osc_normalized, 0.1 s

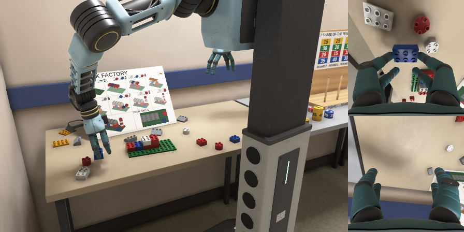R 367 -185 257, 0 0 -100, 0 100 0, 112, tips 19 -66 131, 19 66 131, -19 66 131, -19 -66 131. L 264 456 64, -5 -19 -98, 96 -29 0, 43, tips 19 29 131, 19 -31 131, -19 -22 130, -19 22 130. Base. Camera -605 715 510, 79 -51 -35, -55 -84 -2

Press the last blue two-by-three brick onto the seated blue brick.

[0.000, 0.000, 0.000, 0.000, 0.000, 0.000, -1.00, 0.000, 0.000, 0.000, 0.000, 0.000, 0.000, 0.000, 0.000, 0.000, 0.000, 0.000, 0.000, 0.039, -0.040, 0.049, -0.001, 0.001, -0.213, 0.49, 0.000, 0.000, 0.000, 0.000, 0.000, 0.000, 0.000, 0.000, 0.000, 0.000, 0.000, 0.000, 0.000, 0.000, 0.000]
